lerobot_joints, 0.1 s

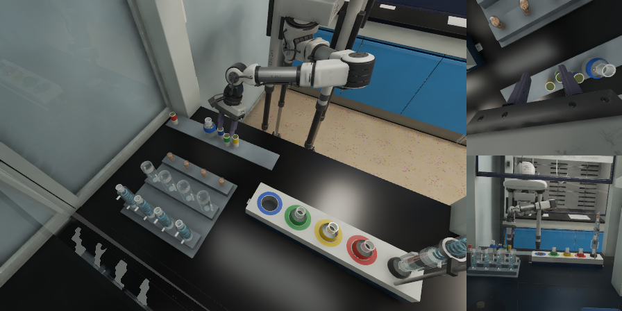R joints -53 107 88 130 94 73 -69, 670 -100 165, 34 -7 -94, -19 -98 0, 52. Torso joints 656. Base. Camera 1169 265 862, -47 -32 -82, -51 86 -4
{"j1.pos": -52.9, "j2.pos": 107.2, "j3.pos": 87.7, "j4.pos": 129.8, "j5.pos": 94.2, "j6.pos": 72.9, "j7.pos": -69.5, "grip.pos": 47, "t1.pos": 655.6, "forward.pos": 0.0, "left.pos": 0.0, "turn_left.pos": 0.0}

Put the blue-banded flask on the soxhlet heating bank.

{"j1.pos": -45.1, "j2.pos": 107.9, "j3.pos": 88.3, "j4.pos": 130.8, "j5.pos": 94.8, "j6.pos": 73.6, "j7.pos": -75.0, "grip.pos": 47, "t1.pos": 655.6, "forward.pos": -0.2, "left.pos": 0.1, "turn_left.pos": 0.0}
